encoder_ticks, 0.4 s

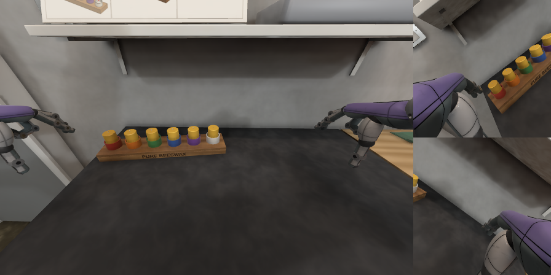R joints 141 89 -82 130 -109 70 -136, 495 -319 130, 20 0 -98, 98 1 20, 96, tips 15 -13 123, 24 106 124, 7 106 125, -10 40 66. L joints 145 98 -85 125 82 -64 24, 475 374 132, 20 -2 -98, -97 9 -20, 96, tips 15 12 123, 24 -106 124, 7 -106 126, -10 -40 66. Torso joints 236. Base. Head 0 35. Camera 223 0 334, 82 0 -57, 0 -100 0
3653,3056,1110,3527,812,2839,502,96,15,-13,123,24,106,124,7,106,125,-10,40,66,3701,3166,1076,3468,2980,1318,2321,96,15,12,123,24,-106,124,7,-106,126,-10,-40,66,236,0,0,2048,2049,2447

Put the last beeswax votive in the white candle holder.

3657,3164,1128,3493,879,2808,367,96,15,-13,123,24,106,124,7,106,125,-10,40,65,3706,3164,1082,3467,2985,1310,2320,96,15,12,123,24,-106,124,7,-106,126,-10,-40,65,232,0,0,2048,2049,2447
